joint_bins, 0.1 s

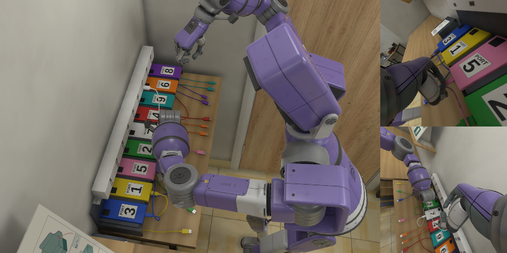R joints 123 71 -67 114 109 -84 5, 398 -225 1263, -1 0 -100, 70 71 -1, 4, tips 18 33 107, 18 61 108, 6 44 74, -10 40 66. L joints 96 1 -101 74 75 -110 165, 449 5 914, -4 -4 -100, 2 -100 4, 0, tips 17 -39 107, 19 -53 109, 6 -45 62, -10 -43 56. Torso joints 487. Base. Camera 256 595 2078, 10 -57 -82, -98 -17 0

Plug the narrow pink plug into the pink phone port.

128 128 128 128 128 128 128 11 128 128 128 128 128 128 128 128 128 128 128 128 128 128 128 128 128 128 128 0 127 129 129 128 127 129 128 128 128 128 128 128 128 128 128 128
